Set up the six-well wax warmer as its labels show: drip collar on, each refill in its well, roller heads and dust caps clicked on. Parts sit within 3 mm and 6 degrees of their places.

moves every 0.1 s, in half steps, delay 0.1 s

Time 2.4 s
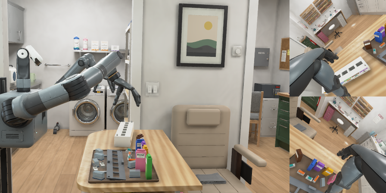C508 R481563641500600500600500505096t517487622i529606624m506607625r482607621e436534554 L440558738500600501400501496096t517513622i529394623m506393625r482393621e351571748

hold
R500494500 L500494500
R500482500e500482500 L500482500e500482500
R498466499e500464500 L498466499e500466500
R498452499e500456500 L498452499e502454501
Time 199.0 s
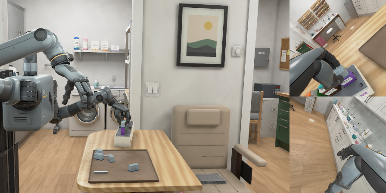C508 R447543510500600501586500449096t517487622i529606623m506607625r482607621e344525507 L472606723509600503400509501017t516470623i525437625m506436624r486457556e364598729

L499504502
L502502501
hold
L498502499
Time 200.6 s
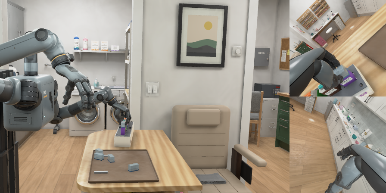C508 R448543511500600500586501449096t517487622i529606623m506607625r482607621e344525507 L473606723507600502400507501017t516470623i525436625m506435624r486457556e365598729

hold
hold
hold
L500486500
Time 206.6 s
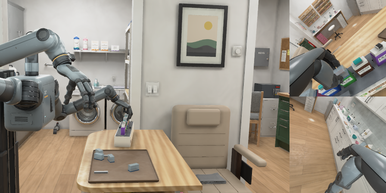C508 R448543511500600500586501449096t517487622i529606623m506607625r482607621e344525507 L473606757507600502400507500017t515470623i525437625m506436624r486457556e368594733

L500504500t505467486i499518493m500516493
L500506500t502486496i499508498m500507498
Lt500501500i500499500m500500501
L498500499t500501500m500499500
L500482500t500501500i500498500m500498500
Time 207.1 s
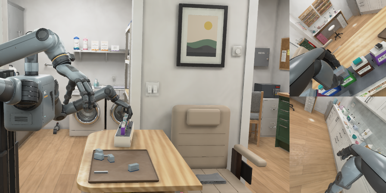C508 R447543511500600500586501449096t517487622i529606623m506607625r482607621e344524507 L473606757507600502400507500021t515473623i525435625m506435625r486457556e368594733

L501458496500502500500t500501499i500498500m500498499
L504434474500506500500t500503500i500496500m500496500
L505428444500510500500t501507500i501494500m500493500r500501504
L509454411500516500500t501505500m500496500r500501505
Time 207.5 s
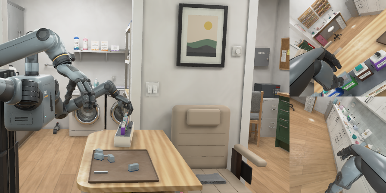C508 R448543511500600500586500449096t517487622i529606623m506607625r482607621e344524507 L474594751507600501400507504029t515476623i526431625m506430624r486457557e371590736

L515488386499522502500t501503500m500498500r500501505
L519512376499524502500r500501505
L516524377500524500500r500501505
L516530377500524500500r500501504
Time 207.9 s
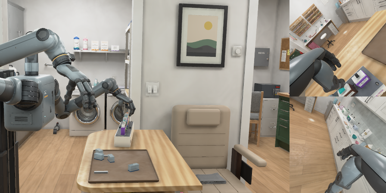C508 R448543511499600500586501449096t517487622i529606623m506607625r482607621e344524507 L478595725507600500403506522034t516479623i526428625m506428624r487459564e374592734

L516530377498524499500
L516530377498524499500
L516532379500524500500
L516532379499522502500
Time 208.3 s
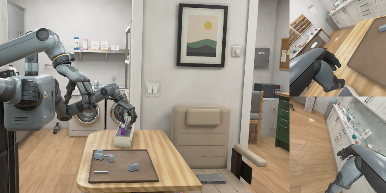C508 R448543511500600500586501449096t517487622i529606623m506607625r482607621e344524507 L481602698507600499408506539034t516479623i526428625m506428624r487459566e380595731

L516532379497522501500e547520474
L516532377498524499500e549520468
L516530377500524500500e553516465
L516530379500522500500e556514462
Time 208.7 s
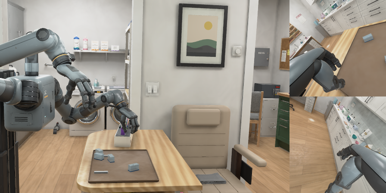C508 R448543511500600500586500449096t517487622i529606623m506607625r482607621e344524507 L485608670505600498416506555034t516479623i526428625m506428624r487459566e392598725

L516532379498522499500e556516456
L517532380498524499500e557514449
L517530380500524500500
L516532379500524500500
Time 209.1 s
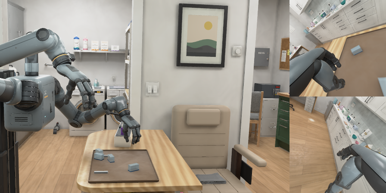C508 R448543511500600500586500449096t517487622i529606623m506607625r482607621e344525507 L488615643504600497428505569034t516479623i526428625m506428624r487459566e405601714

L517534380498522499500
L516536390498520499500
L512536404498518499500
L510534431498514499500
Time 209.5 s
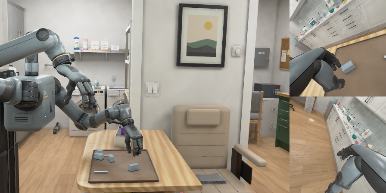C508 R448543511500600500586501449096t517487622i529606623m506607625r482607621e344525507 L491623618504600496440505580034t516479623i526428625m506428624r487459566e416601701

L507530460498508499500
L504518484
L501506496
hold
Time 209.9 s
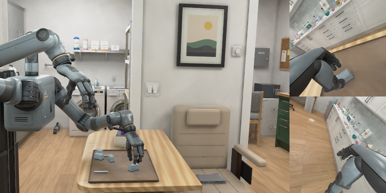C508 R448543511500600500586501449096t517487622i529606623m506607625r482607621e344525507 L493627613504600495443506582034t516479623i526428625m506428624r487459566e417602697

L499500502
hold
hold
L502514501503500499500
L502528501
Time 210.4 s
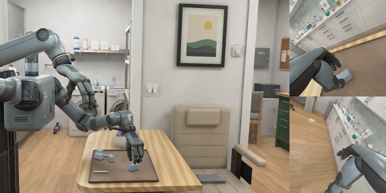C508 R448543511500600500586501449096t517487622i529606623m506607625r482607621e344525507 L493628613504600496442506582034t516479623i526428625m506428624r487459566e417602697

L500532500
L499530502
L499518502
L500506500
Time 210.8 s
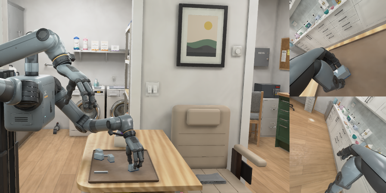C508 R448543511500600500586501449096t517487622i529606623m506607625r482607621e344525507 L493634613504600496443505582034t516479623i526428625m506428624r487459566e416603697

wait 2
L500500500t501498500i500503500m500502500
L500502500t501496500i500505500m500505500
Li500505500
L500498500t500496500i499505500m500505500
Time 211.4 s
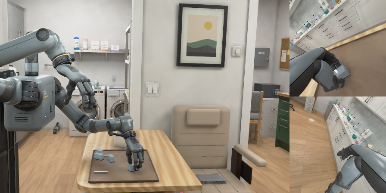C508 R448543511500600500586501449096t517487622i529606623m506607625r482607621e344525507 L493635613504600496443506582029t517477623i525432625m506431624r487459566e416603696

L500498500t500497500i500505500m500505500
L500500500t500497500i499505500m500505500
Lt500500501i499506500m500505500
L499496502t500497499i500503499m500502499
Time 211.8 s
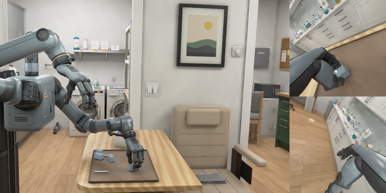C508 R448543511500600500586501449096t517487622i529606623m506607625r482607621e344525507 L493634613504600496443506582021t517474623i525436625m506436625r487459566e416603696

L497480512500496500500t501486496i500506497m500505497r500500498
L496462526500492500500t503475492i499509496m500508496r500500497
L489448556500486500500t503474492i499512496m500510496
L483442586500480500500i499513496m500511495r500500497
